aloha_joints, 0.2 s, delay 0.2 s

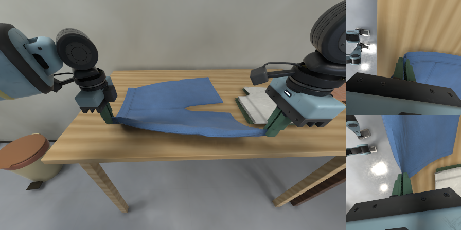R joints 147 53 -88 115 106 -99 -26, 468 -239 919, 6 1 -100, 100 0 6, 3. L joints 141 40 -92 96 99 -94 -33, 563 205 873, 5 0 -100, 100 1 5, 5. Torso joints 243. Base. Head 0 40. Camera 248 0 1152, 77 0 -64, 0 -100 0
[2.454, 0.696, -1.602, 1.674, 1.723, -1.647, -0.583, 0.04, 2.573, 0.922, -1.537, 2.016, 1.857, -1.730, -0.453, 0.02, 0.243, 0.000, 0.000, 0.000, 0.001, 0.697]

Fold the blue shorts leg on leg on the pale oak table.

[2.470, 0.753, -1.580, 1.784, 1.746, -1.670, -0.526, 0.00, 2.615, 0.935, -1.517, 2.083, 1.917, -1.748, -0.388, 0.00, 0.242, 0.000, 0.000, 0.000, 0.000, 0.697]
